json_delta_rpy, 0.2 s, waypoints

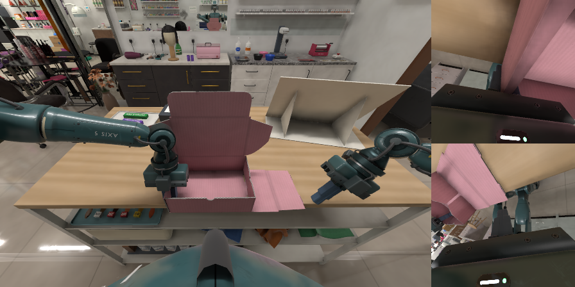R 334 -284 902, -14 52 -84, -32 -83 -45, 0. L 346 133 860, -31 0 -95, 1 -100 0, 9. Base. Head 0 41. Camera 113 0 1298, 75 0 -66, 0 -100 0

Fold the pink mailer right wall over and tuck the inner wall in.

{"right": {"position": {"x": -5.0, "y": -5.0, "z": -10.0}, "rotation": {"roll": -1.8, "pitch": -7.5, "yaw": 5.4}}, "left": {"position": {"x": -3.5, "y": 0.1, "z": -4.8}, "rotation": {"roll": 0.2, "pitch": 2.6, "yaw": 0.0}, "grip": 0.07}, "base": {"forward": 0.1, "left": 0.0, "turn_left": 0.0}, "head": {"pan": -0.1, "tilt": 0.0}}
